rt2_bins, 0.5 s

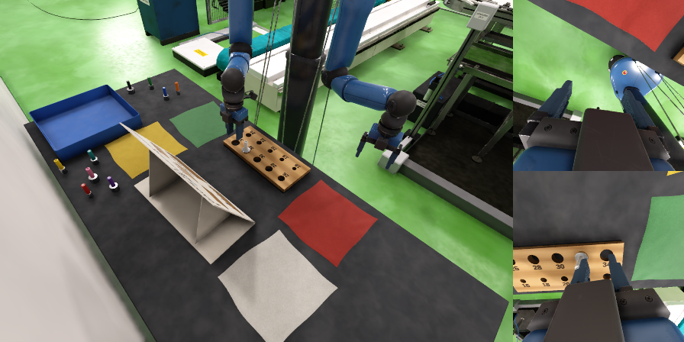R 383 -50 99, 0 0 -100, -14 -99 0, 37. L 250 440 122, 0 0 -100, 0 -100 0, 94. Base. Camera 1034 413 786, -58 -32 -75, -51 86 3

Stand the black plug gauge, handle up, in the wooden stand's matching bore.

0 138 44 129 128 128 104 153 128 128 128 128 128 128 0 128 128 128
